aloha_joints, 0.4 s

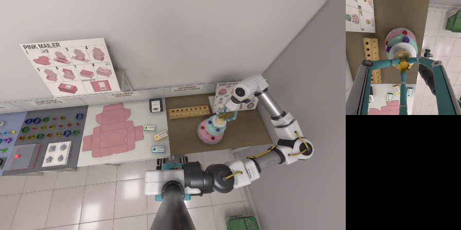R joints 94 77 -74 111 -80 110 58, 381 -348 333, -6 2 -100, -93 37 6, 19, tips 0 -15 198, 14 8 199, -14 8 198. Torso joints 406. Base. Camera 46 -12 1109, 42 -1 -91, -3 -100 -1
[1.647, 1.343, -1.296, 1.936, -1.388, 1.915, 1.011, 0.11, 0.000, -0.015, 0.198, 0.014, 0.008, 0.199, -0.014, 0.008, 0.198, 0.406, 0.000, 0.000, 0.000]

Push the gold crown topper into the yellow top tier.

[1.631, 1.349, -1.302, 1.940, -1.397, 1.897, 1.005, 0.02, 0.000, 0.003, 0.192, -0.012, -0.008, 0.187, 0.010, -0.005, 0.188, 0.406, 0.000, 0.000, 0.000]
